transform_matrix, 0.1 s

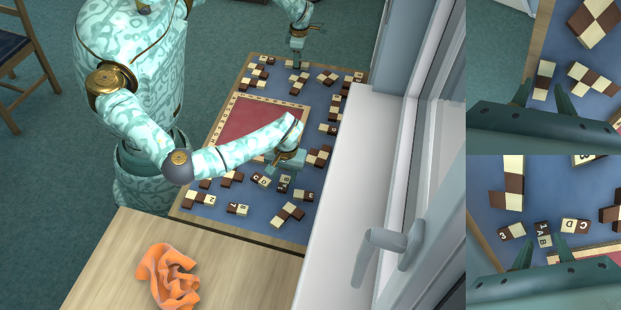R 596 -192 49, 0 1 -100, -100 0 0, 42. L 501 361 35, 1 0 -100, 7 -100 0, 45. Base. Camera 756 -946 1100, -25 58 -78, 94 33 -5
right matrix: 0.000 -1.000 0.005 0.596 -1.000 0.000 0.009 -0.192 -0.009 -0.005 -1.000 0.049; gripper: 0.042
left matrix: 0.997 0.073 0.007 0.501 0.073 -0.997 0.003 0.361 0.007 -0.002 -1.000 0.035; gripper: 0.045
base: 0.000 0.000 0.000

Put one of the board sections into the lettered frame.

left matrix: 0.997 0.073 0.007 0.501 0.073 -0.997 0.002 0.361 0.007 -0.002 -1.000 0.023
